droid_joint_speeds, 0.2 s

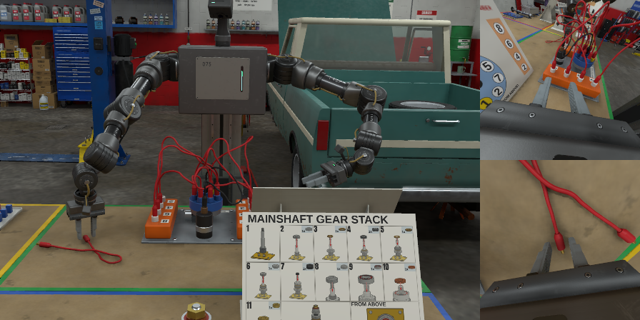R joints 73 17 -140 20 -57 39 -98, 606 -447 27, -13 -7 -99, 49 -87 0, 34. L joints 62 61 -94 83 -14 49 -132, 528 291 184, 15 -94 -32, -99 -15 0, 34. Torso joints 922. Base. Camera 2130 -23 697, -96 5 -26, 4 100 2

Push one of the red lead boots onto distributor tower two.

[-0.06, -0.06, -0.25, -0.09, 0.20, 0.21, 0.19, 0.69, 0.00, -0.01, 0.00, -0.03, 0.00, 0.02, 0.00, 0.69, 0.000, 0.000, 0.000, 0.00]
